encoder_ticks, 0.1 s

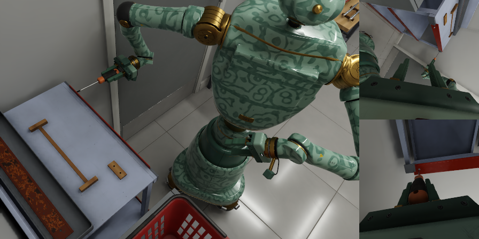R joints -5 81 -98 94 -4 -146 -130, 126 -607 909, 88 -48 -1, 48 87 -9, 32. L joints 57 37 -69 126 93 -61 96, 334 -35 1035, -4 -80 -60, 7 -60 79, 50. Torso joints 380. Base. Camera 870 -167 1838, -58 -7 -81, -31 94 14
1992,2969,928,3123,2001,387,568,32,2699,2463,1262,3477,3104,1353,3145,50,380,0,0,2048

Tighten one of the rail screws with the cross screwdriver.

2024,2969,898,3125,2013,381,326,22,2699,2464,1262,3477,3104,1353,3145,50,380,0,0,2048
